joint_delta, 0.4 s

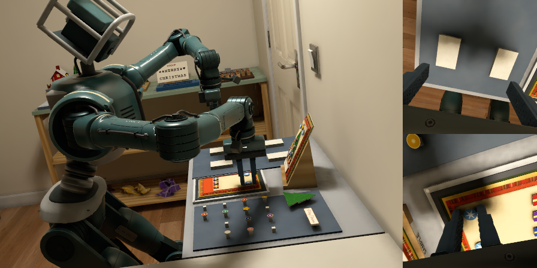R joints 90 41 -94 106 -91 85 -22, 442 -151 25, -1 2 -100, -100 6 1, 21. L joints 117 37 -106 117 -71 81 -105, 375 116 122, -1 0 -100, 0 -100 0, 110. Torso joints 289. Base. Camera 388 -1293 535, -5 95 -30, 99 0 -15

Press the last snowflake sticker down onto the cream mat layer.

R504501504501505505498511 B500500500
